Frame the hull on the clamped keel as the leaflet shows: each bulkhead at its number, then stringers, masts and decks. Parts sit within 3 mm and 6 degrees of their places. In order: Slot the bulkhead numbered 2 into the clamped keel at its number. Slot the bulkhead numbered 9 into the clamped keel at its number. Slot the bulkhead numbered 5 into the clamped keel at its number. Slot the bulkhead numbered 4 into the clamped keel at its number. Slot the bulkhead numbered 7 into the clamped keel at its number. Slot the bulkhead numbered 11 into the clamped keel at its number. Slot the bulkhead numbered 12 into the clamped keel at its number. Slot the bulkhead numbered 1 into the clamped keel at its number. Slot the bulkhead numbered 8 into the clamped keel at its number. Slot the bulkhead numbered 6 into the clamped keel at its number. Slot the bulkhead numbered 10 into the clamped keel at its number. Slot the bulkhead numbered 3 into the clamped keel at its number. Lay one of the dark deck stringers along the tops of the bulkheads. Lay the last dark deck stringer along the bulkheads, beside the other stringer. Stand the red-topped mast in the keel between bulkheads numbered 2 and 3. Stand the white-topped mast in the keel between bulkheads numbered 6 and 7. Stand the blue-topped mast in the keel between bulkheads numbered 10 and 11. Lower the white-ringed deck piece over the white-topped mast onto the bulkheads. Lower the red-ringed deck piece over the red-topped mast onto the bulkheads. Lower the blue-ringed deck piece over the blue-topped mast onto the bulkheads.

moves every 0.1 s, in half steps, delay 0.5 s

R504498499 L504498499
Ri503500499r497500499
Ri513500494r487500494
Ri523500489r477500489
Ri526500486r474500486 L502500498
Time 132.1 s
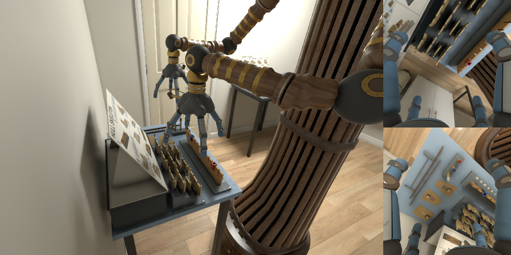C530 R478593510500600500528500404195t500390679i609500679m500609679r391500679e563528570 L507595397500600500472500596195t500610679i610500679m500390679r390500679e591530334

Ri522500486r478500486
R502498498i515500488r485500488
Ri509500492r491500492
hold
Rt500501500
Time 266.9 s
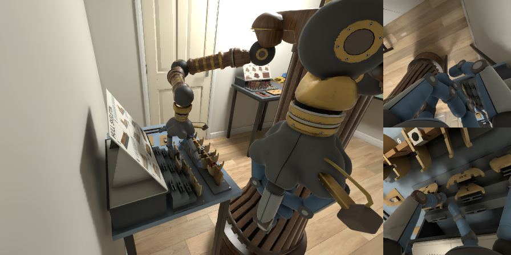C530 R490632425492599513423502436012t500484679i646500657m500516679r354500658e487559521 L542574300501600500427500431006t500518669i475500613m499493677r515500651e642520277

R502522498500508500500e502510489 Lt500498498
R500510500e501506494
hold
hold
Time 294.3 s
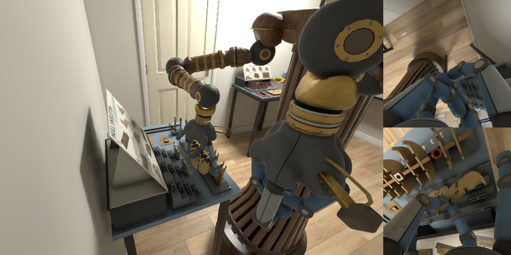C530 R510621408488599511429500430000t500491678i627500672m500510678r377500674e483549499 L542574300501600500427501431004t500516665i475500613m499493677r515500651e642520277

R509496543502464500500 Lt500501502
R509498541500464500500i498500500 Lt500501502
R506500537500464500500 Lt500501502
R506502535502464498500i498500501 Lt500501502
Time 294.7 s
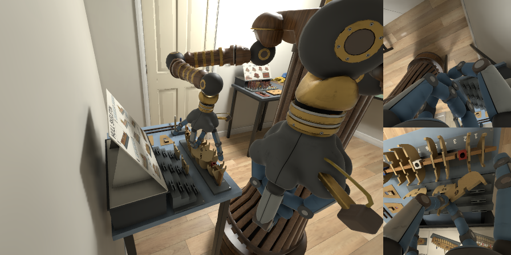C530 R511616417486599507451500413000t500491678i621500675m500510678r383500676e482543509 L542574300501600500427501431005t500517666i475500613m499493677r515500651e642520277

R505502532502466498500i497500501e506488537 Lt500500501
R504504526500466500500e506484534 Lt500499498
R504506522500464500500 Lt500500499
R505508519500464500500 Lt500501499
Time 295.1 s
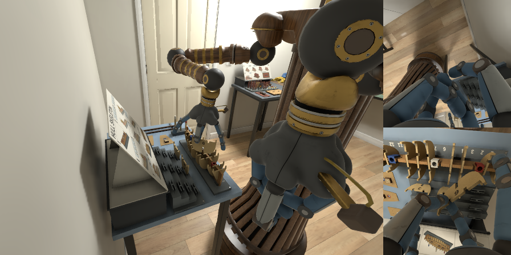C530 R513615425484599503477500403000t500491678i618500676m500510678r385500677e483541520 L542574300501600500427501431006t500518669i475500613m499493677r515500651e642520277

R503508516500464500500 Lt500500498
R502508512500466498500
R502508510500468498500 Lt500498498
R501514508498478500500 Lt500498498
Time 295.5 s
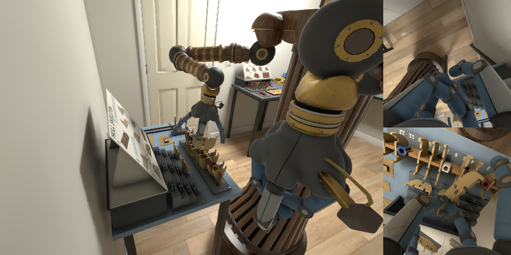C530 R514616431484599500505501400000t500491678i615500677m500510678r385500677e485538527 L542574300501600500427500431006t500518669i475500613m499493677r515500651e642520277

R501518506498488500500
R501514506500494500500
R503504504 Lt500500499
hold
